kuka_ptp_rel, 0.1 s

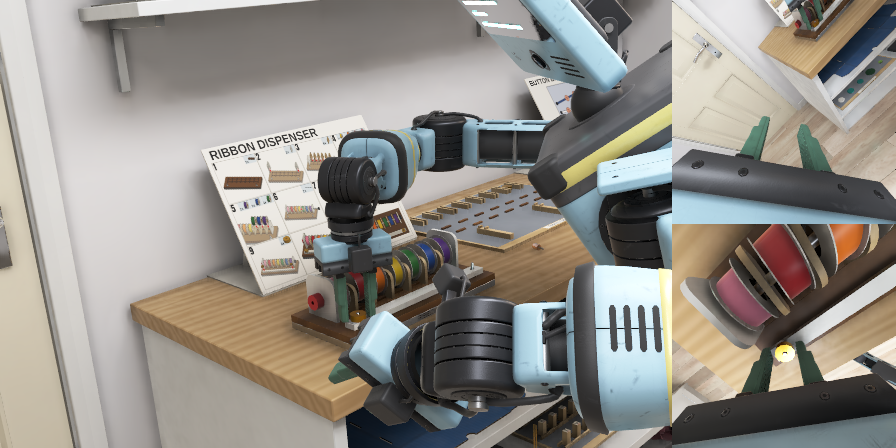R joints 127 7 -90 87 -88 90 135, 499 38 52, 1 1 -100, -82 -57 -1, 33. L joints 112 123 -82 125 145 -44 -118, 371 447 146, 66 -56 -50, -69 -18 -71, 40. Torso joints 305. Base. Camera 149 1126 523, 31 -91 -28, -95 -30 -8

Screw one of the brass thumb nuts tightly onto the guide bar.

R: PTP_REL {A1 -0.24, A2 0.11, A3 0.30, A4 0.08, A5 -0.25, A6 0.22, A7 -12.51}
L: PTP_REL {A1 -0.04, A2 -0.01, A3 0.06, A4 0.06, A5 -0.04, A6 0.05, A7 0.07}
